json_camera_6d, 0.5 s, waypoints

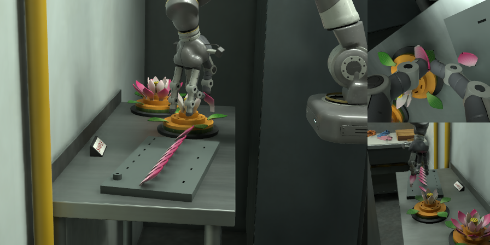R 57 -94 1799, 22 82 52, -60 54 -59, 0, tips 0 -13 176, 30 108 169, 0 11 178, -30 109 169. Base. Camera 527, 2 -97 -25
{"arm": {"position": [0.057, -0.094, 1.799], "rotation": [0.770, 0.180, -0.612, -0.598, 0.540, -0.593], "gripper": 0.000, "thumb": [0.000, -0.013, 0.176], "index": [0.030, 0.108, 0.169], "middle": [0.000, 0.011, 0.178], "ring": [-0.030, 0.109, 0.169]}, "base": [0.000, 0.000, 0.000]}

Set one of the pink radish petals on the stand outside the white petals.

{"arm": {"position": [0.076, -0.117, 1.835], "rotation": [-0.121, 0.244, -0.962, -0.923, 0.330, 0.200], "gripper": 0.001, "thumb": [0.000, -0.009, 0.175], "index": [0.030, 0.108, 0.169], "middle": [0.000, 0.005, 0.176], "ring": [-0.030, 0.109, 0.169]}, "base": [0.000, 0.000, -0.001]}
